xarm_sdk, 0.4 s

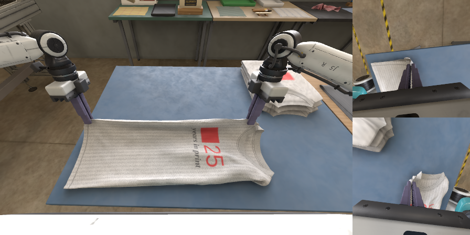R 449 -283 65, -25 0 -97, -97 0 25, 5. L 454 336 65, -25 0 -97, 97 0 -25, 5. Base. Head 0 53. Camera 145 0 484, 61 0 -80, 0 -100 0
right.set_servo_cartesian([448.7, -282.6, 65.2, 165.6, 0.1, -90.0])
right.set_gripper_position(33)
left.set_servo_cartesian([453.7, 336.1, 65.0, -165.5, -0.1, 89.8])
left.set_gripper_position(34)
base.move(0.0, 0.0, 0.0)
head.move(-0.1, 52.7)

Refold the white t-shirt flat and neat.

right.set_servo_cartesian([466.4, -281.5, 44.3, 163.9, 0.0, -90.0])
right.set_gripper_position(42)
left.set_servo_cartesian([471.3, 335.1, 44.4, -163.7, 0.0, 89.8])
left.set_gripper_position(46)
